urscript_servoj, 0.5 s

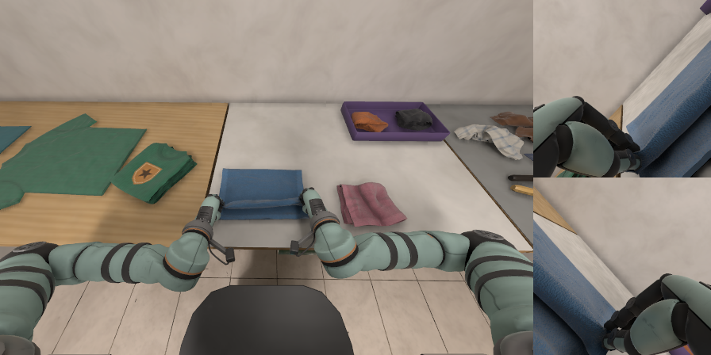R joints 42 49 -72 140 12 -109 119, 409 -109 861, 51 5 -86, 86 9 51, 0, tips 12 32 105, 19 43 106, 3 41 106. L joints 37 52 -72 144 10 -113 122, 390 135 859, 51 -2 -86, -86 3 -51, 0, tips 13 -33 105, 18 -43 106, 3 -41 105. Torso joints 215. Base. Head 0 45. Camera 155 0 1328, 58 0 -81, 0 -100 0
servoj([0.7279, 0.8568, -1.2526, 2.4497, 0.2089, -1.9075, 2.0765]) # right
rq_move(255) # right
set_thumb([0.012, 0.032, 0.105]) # right
set_index([0.019, 0.043, 0.106]) # right
set_middle([0.003, 0.041, 0.106]) # right
servoj([0.6490, 0.9079, -1.2523, 2.5104, 0.1729, -1.9694, 2.1261]) # left
rq_move(255) # left
set_thumb([0.013, -0.033, 0.105]) # left
set_index([0.018, -0.043, 0.106]) # left
set_middle([0.003, -0.041, 0.105]) # left
set_torso([0.215])
set_base([0.000, 0.000, 0.0000])
set_head([-0.0012, 0.7868])

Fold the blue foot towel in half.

servoj([0.7487, 0.8586, -1.2288, 2.4494, 0.2632, -1.9136, 2.0651]) # right
set_thumb([0.019, 0.074, 0.077]) # right
set_index([0.013, 0.013, 0.086]) # right
set_middle([0.005, 0.027, 0.097]) # right
servoj([0.6297, 0.8967, -1.1947, 2.5135, 0.2046, -1.9550, 2.0782]) # left
rq_move(254) # left
set_thumb([0.019, -0.075, 0.077]) # left
set_index([0.014, -0.014, 0.088]) # left
set_middle([0.004, -0.027, 0.096]) # left
set_base([0.000, 0.000, 0.0002])
set_head([-0.0024, 0.7875])
